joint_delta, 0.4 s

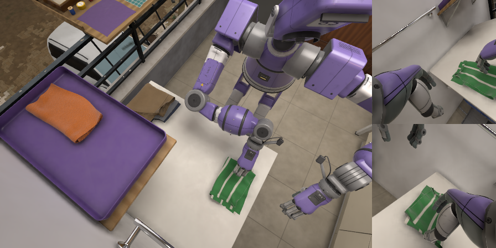R joints 84 3 -85 106 20 -100 85, 420 130 866, 2 0 -100, 99 10 2, 56, tips 15 11 124, 21 82 125, 4 83 125, -12 83 122. L joints 51 88 -33 120 72 -40 18, 475 321 962, 13 -5 -99, -93 34 -14, 53, tips 15 -13 124, 21 -80 125, 4 -80 126, -13 -81 121. Torso joints 425. Base. Camera 705 20 1739, -33 -23 -92, -56 83 -1

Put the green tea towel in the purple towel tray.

R481501483484471518514501t500500500i500500500m500500501r500501500 L500499500500500500499500t500500500m500500500r500501500
